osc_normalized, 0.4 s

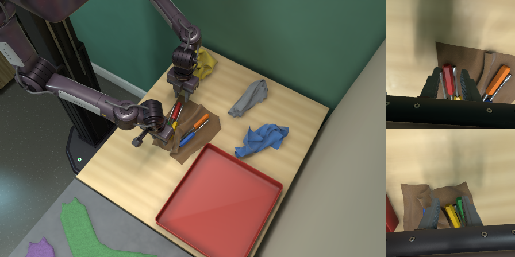R 422 -88 867, 0 10 -99, -100 0 0, 36. L 384 113 857, 0 -8 -100, 100 5 0, 33. Base. Camera 799 -510 1957, -24 42 -88, 85 53 2

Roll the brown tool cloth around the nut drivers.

[0.000, 0.003, 0.000, 0.000, 0.000, 0.000, 0.35, -0.011, 0.101, -0.002, -0.031, -0.002, -0.057, 0.40, 0.000, 0.000, 0.000]
